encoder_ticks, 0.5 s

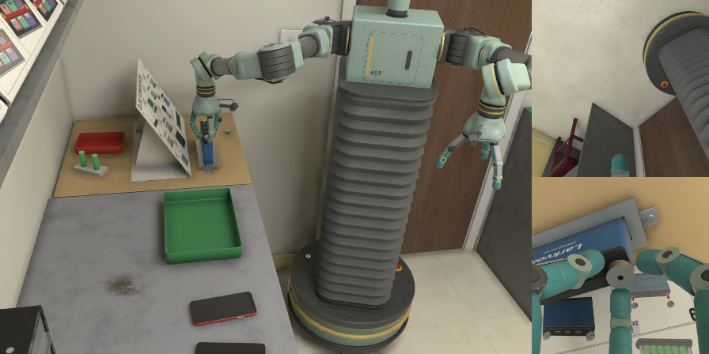R joints 97 14 105 113 66 86 60, 260 -564 116, 0 0 -100, 86 -52 0, 29, tips 0 -23 147, 20 11 147, -19 11 146. L joints 98 36 -86 91 -126 122 -76, 534 198 258, 0 0 -100, 0 -100 0, 142, tips 0 82 147, 71 -41 147, -71 -41 147. Torso joints 483. Base. Camera 1709 -179 929, -83 -11 -54, -15 99 3
3146,2206,3247,3332,2797,3022,2734,29,0,-23,147,20,11,147,-19,11,146,3159,2462,1072,3088,617,3437,1180,142,0,82,147,71,-41,147,-71,-41,147,483,0,0,2048

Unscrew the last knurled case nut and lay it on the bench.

3042,2182,3165,3337,2781,3198,3493,29,0,-24,147,20,12,147,-19,11,146,3162,2462,1072,3087,618,3439,1178,142,0,82,147,71,-41,147,-71,-41,147,481,0,0,2048
